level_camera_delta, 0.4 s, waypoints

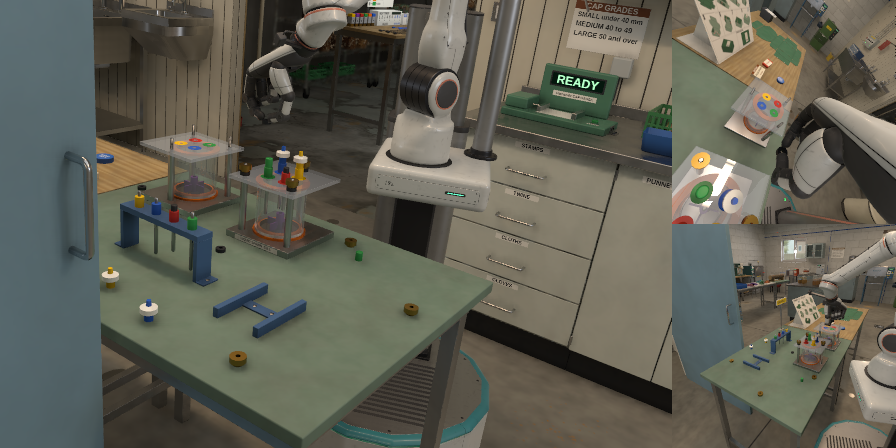R -119 378 1528, 2 100 -2, -76 3 65, 5, tips 24 47 154, 26 83 157, 9 64 90, -14 61 80, -31 59 73. Base. Camera 611, 4 37 93, 99 -11 0

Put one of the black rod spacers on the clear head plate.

R427501561501502501496t501504498i501496498m500500500r500500500l501500501 B500500500
